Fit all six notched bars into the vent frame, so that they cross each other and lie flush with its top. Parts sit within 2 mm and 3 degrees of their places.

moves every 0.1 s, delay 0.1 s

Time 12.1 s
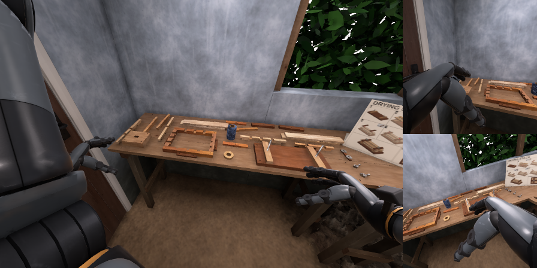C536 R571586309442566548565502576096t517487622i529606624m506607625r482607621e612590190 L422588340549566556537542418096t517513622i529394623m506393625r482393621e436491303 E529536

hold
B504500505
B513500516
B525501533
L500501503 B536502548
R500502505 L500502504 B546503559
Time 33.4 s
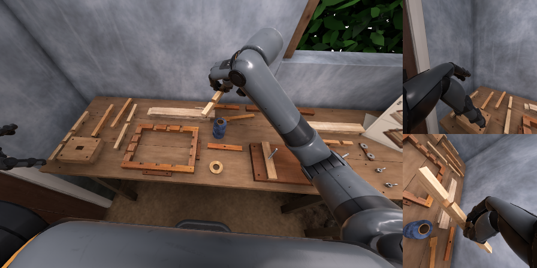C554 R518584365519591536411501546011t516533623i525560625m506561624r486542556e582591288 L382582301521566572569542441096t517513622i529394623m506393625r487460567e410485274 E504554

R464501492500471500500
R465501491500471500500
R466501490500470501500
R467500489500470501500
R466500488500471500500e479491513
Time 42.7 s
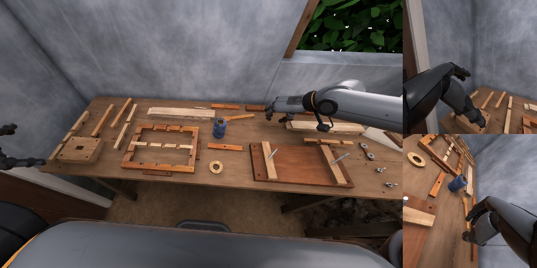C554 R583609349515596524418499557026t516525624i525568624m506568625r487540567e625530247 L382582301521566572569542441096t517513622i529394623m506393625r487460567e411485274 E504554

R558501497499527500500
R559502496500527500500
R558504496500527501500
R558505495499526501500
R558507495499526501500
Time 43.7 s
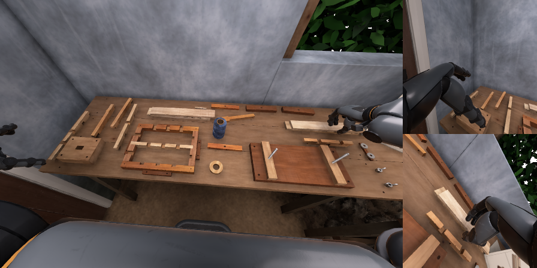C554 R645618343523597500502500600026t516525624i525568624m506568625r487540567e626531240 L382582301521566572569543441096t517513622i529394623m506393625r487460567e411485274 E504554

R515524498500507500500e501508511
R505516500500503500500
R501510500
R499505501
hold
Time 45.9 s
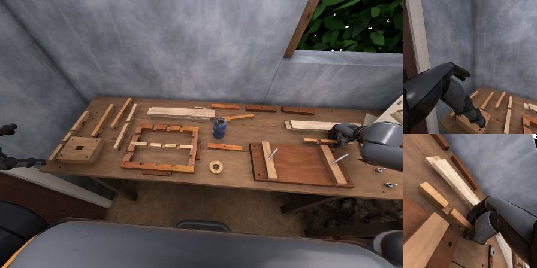C554 R652638339524597497512500599017t516530624i525564625m506563625r487540567e626538245 L382582301521566572569543441096t517513622i529394623m506393625r487460567e411485274 E504554

Rt501500500i500495500m500495500
Ri500495500m500500499
Rt500503499i500499500m500498499
R500495500t500512497i500499499m500496498r500500499
R500488500t501518495i500495498m500492497r500500497
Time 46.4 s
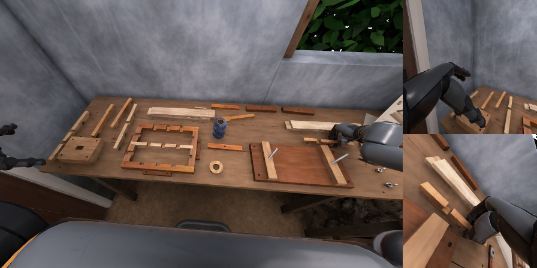C554 R652637339524597497512500599014t517530624i525560625m506560625r487540567e626538245 L382582301521566572569543441096t517513622i529394623m506393625r487460567e411485274 E504554

R500477500t502521493i499491497m500490496
R497467500500501499500t502519494r500500497
R489456502500503499500t502518494r500500497
R479451506500505500500r500500497
R467455509500508500500r500500497
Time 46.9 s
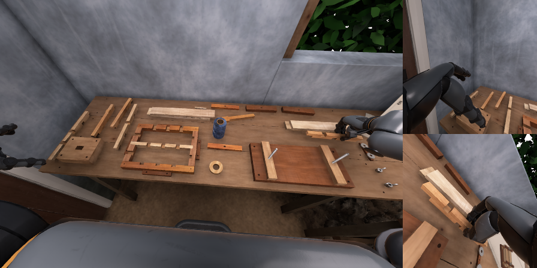C554 R649620340525597497515499599011t517533624i525561625m506560625r487540562e625530239 L382582301520566572569543441096t517513622i529394623m506393625r487460567e410485274 E504554

R457462511500511500500
R451471513499512500500r500501497
R445477514499513500500
R444484514500514500500
R442488513500514500500r500501498e498507533
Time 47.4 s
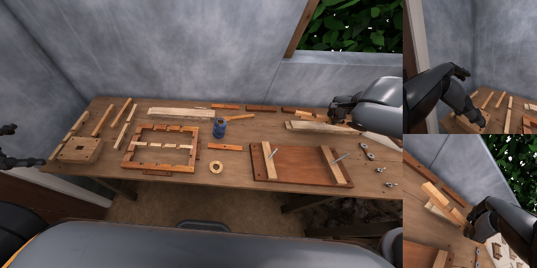C554 R624603346523597491536500593011t517533624i525561625m506560625r487541558e625530245 L382582301520566572569543441096t517513622i529394623m506393625r487460567e411485274 E504554

R441492512500514500500
R441494511500515500500
R441497509499515500500
R442498507499514500500e482512549
R441499505500515500500e477510549
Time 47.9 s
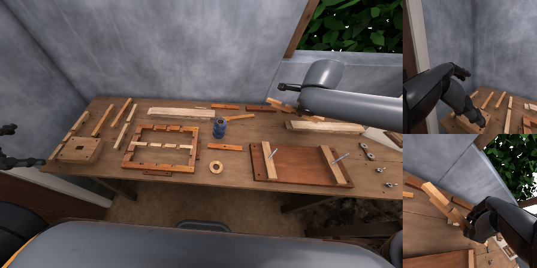C554 R595600352520597486558499581011t517533624i525561625m506560625r486542556e621535264 L382582301520566572569543441096t517513622i529394623m506393625r487460567e411485274 E504554

R441499503500515500500e472509548
R440500500500515500500e468510546
R440500498500515500500e462504544
R440500496499515501500e457488540
R441500494499514501500e451476536
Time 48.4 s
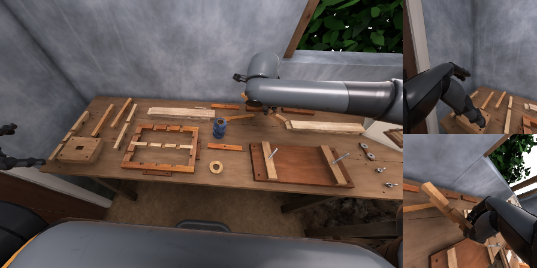C554 R563600353516597481579499562011t517533624i525561625m506560625r486542556e605539289 L382582301520566572569543441096t517513622i529394623m506393625r487460567e411485274 E504554

R442499492500514500500e447470530
R443499489500515500500e442467524
R442500487500515500500e438468518
R443500486500515500500e436471511
R443501484500515500500e433473504
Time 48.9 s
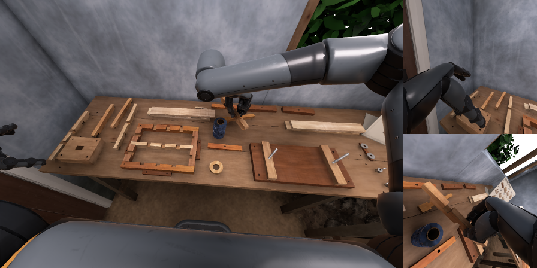C554 R527600348509597477594499535011t517533624i525561625m506560625r486542556e568521306 L382582301520566572569543441096t517513622i529394623m506393625r487460567e411485274 E504554

R445503482499514501500e433477498
R445506481500514501500e441494498
R446509481500514500500
R447514480499514500500
R449520480500513501500
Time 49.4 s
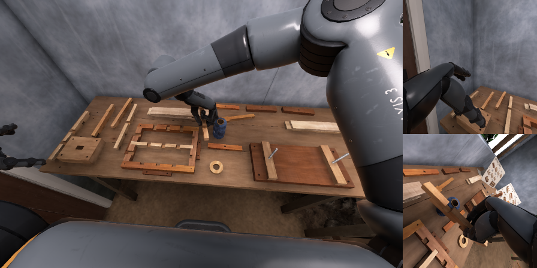C554 R497603338503597476600499508011t517533624i525561625m506560625r486542556e538521306 L382582301520566572569542441096t517513622i529394623m506393625r487460567e411485274 E504554

R454528481500512501500
R460535483500511501500
R471537488500507501500e478542497
R484535493500504501500e492543500 Le500500501
R494527498e499534500
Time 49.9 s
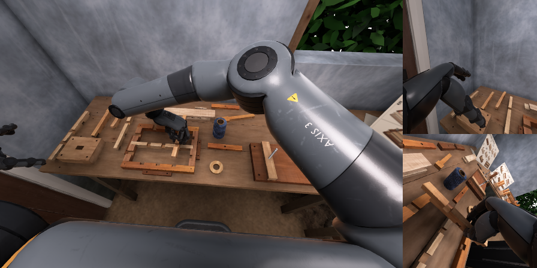C554 R476620330499597475599499489011t517533624i525561625m506560625r486542556e523542304 L382582301521566572569542441096t517513622i529394623m506393625r487460567e411485274 E504554

R499518500501501501500e502522501
R500510500e503513501
R500505500
hold
hold
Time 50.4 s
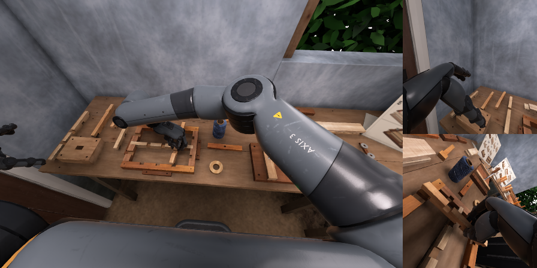C554 R474628329497597476599500488011t517533624i525561625m506560625r486542556e523548304 L382582301521566572569542441096t517513622i529394623m506393625r487460567e411485274 E504554

hold
R499502501502495500500
R497505502503492499500t501517494m500489495r500501500
R498505501502494499500
R499505500501498500500e500507500
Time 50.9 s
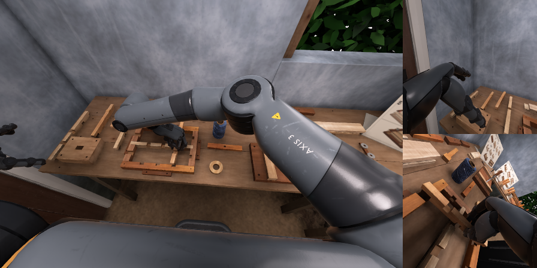C554 R474629330500598478600499495011t516533624i525561625m506560625r486543556e521549303 L382582301521566572569542441096t517513622i529394623m506393625r487460567e411485274 E504554

R500507500e503510500
R501508500e501512500
R500508500e500507498
R500507499e499505499
R500505499
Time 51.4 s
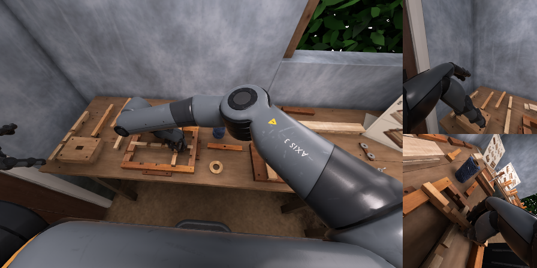C554 R474633330500598478600499496011t516533624i525560625m506560625r486543556e522553303 L382582301521566572569542441096t517513622i529394623m506393625r487460567e410485274 E504554

R500504499
R501503500
R501503501501500500500
R500503501
R499503501
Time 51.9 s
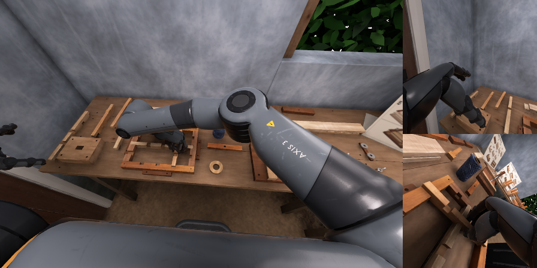C554 R474635330500598479600499496011t516533623i525560625m506560624r486543556e521554302 L382582301521566572569543441096t517513622i529394623m506393625r487460567e411485274 E504554

R499503500
R499503500
R499503499
R500503499
R500504500
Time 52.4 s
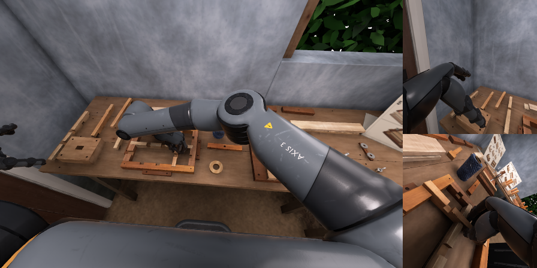C554 R474636330500598479600499496011t516533623i525560625m506560625r486543556e521555302 L382582301520566572569543441096t517513622i529394623m506393625r487460567e411485274 E504554

hold
R500503500
hold
hold
R500500501500500500500
hold
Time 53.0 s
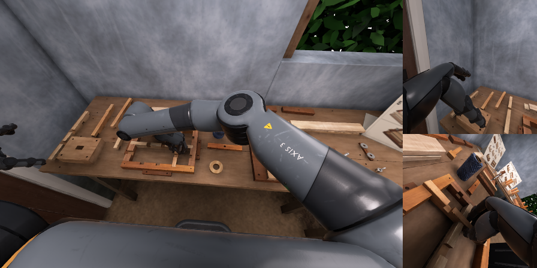C554 R474636330501598480600498495011t516533623i525560625m506560625r486543556e521555302 L382582301521566572569543441096t517513622i529394623m506393625r487460567e411485274 E504554

hold
hold
R500500500500500500500
hold
hold
hold
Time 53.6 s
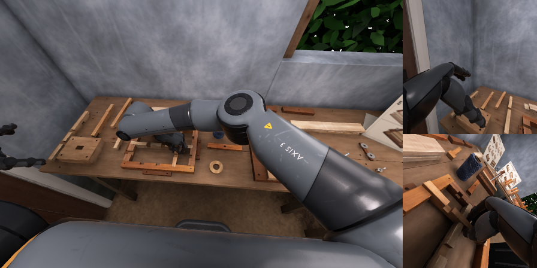C554 R474636330501598480600498495011t516533623i525560625m506560625r486543556e521555302 L382582301521566572569543441096t517513622i529394623m506393625r487460567e411485274 E504554

R500500500500500500500
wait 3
R500502500t501514496i499493497m500491496
R500503500499499501500t500505499i500497499m500497499
R500503500t500499500i500501500m500501500
Rt500499500
Rt500499500i500502500m500502500
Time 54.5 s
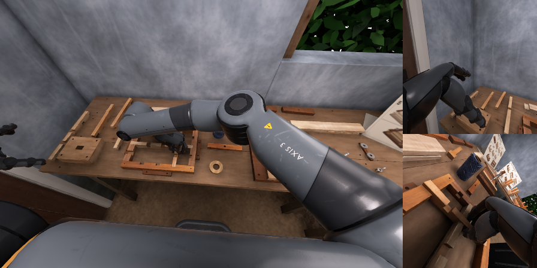C554 R474637330500598480600499496014t516531624i525561624m506561625r486543556e521556302 L382582301521566572569543441096t517513622i529394623m506393625r487460567e411485274 E504554

R500502501t500498500i500503500m500502500
R500502501500499501500t500495500i501506501m500506500r500499501
R501501501i501508501m500506500r500499505
R501494501500500499500i501508501r500497506
R502488501500501498500i501507500r500498507
R504485500499500496500r500499505
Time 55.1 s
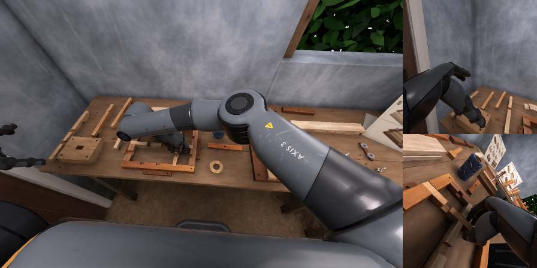C554 R474635330501598480600498496026t516526624i526569625m506568625r487541562e521554302 L382582301521566572569542441096t517513622i529394623m506393625r487460567e411485274 E504554

R506486499499500494500i500500499r500500504
R509492499500500493500i500498500
R511498499500500493500i500497500
R508501499500500494500
R504502500500500496500
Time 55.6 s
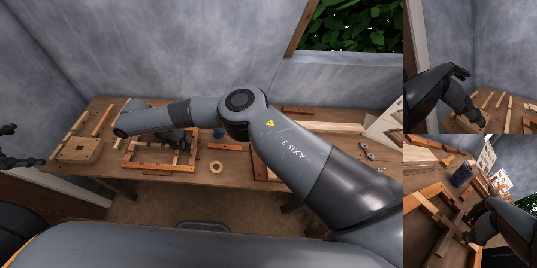C554 R478630330512597479599487496026t516526624i526569625m506568625r487540566e520553302 L382582301521566572569542441096t517513622i529394623m506393625r487460567e411485274 E504554

R502504500
R501505500
R500504500e501507499
R500503500t501500500e501509500
Re500506500
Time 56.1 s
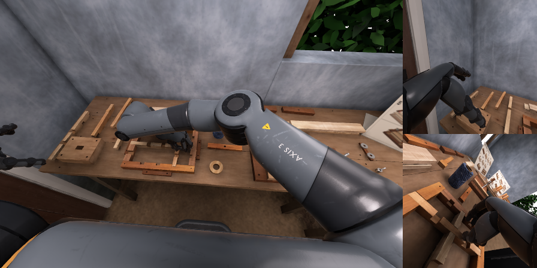C554 R479632330514597479599485496026t516526624i525568625m506568625r487540567e520555302 L382582301521566572569542441096t517513622i529394623m506393625r487460567e411485274 E504554

Rt501499500
hold
Rt502498500
R500501499 L499501501t500497501i500502501m500503500
R501492499e500492503 L495505506497503498500t500492502i499508501m500508500
R502480501e503481505 L490510512494506495500t500488502i499511501m500512500
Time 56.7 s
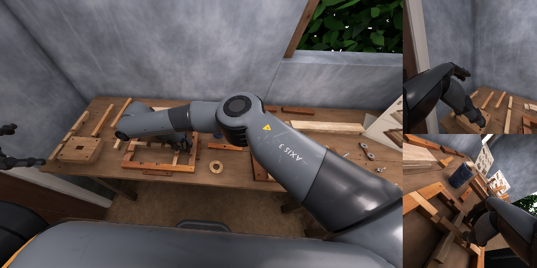C554 R479632329514597479599485496026t517526623i525568625m506568625r487540567e521555302 L381582302521567571569542441096t517511622i529396624m506395625r487460567e411485275 E504554

R505466505500499500500e508468507 L484516519491509492500t500489501i499512500m500512500
R511457508499497500500t499500500e512461509 L478522525487511490500t500489500i499511500m500512500
R521455515499494501500e518452508 L474527531481510489500t500491499i499512500m500512500
R531458522500492501500t499501500e521443503 L471530536477508490500t500490500i499512500m500512500
R542468527499489502500e528450502 L471529538474505494500t500489500i499512500m500512500
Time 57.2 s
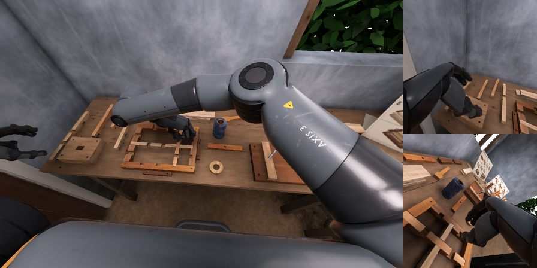C554 R486612335514597481599486502027t517525623i525568624m506568625r487540567e529532306 L372595314545575548561513422061t517493624i527416625m506415625r487460567e408493283 E504554

R550477528499487503500e540461503 L472526537473502498500t500489500i499512500m500512500
R556489523499485503500 L475515535472500503500t500490500i499510500m500511500
R560496514499484503500 L478503534473498508500t500491500m500505500
R561499498499483503500 L482497531474497512500t500499499
R559499483499483504500e561474485 L484497528476495514500t501485497i499509498m500509498r500500498e544538540
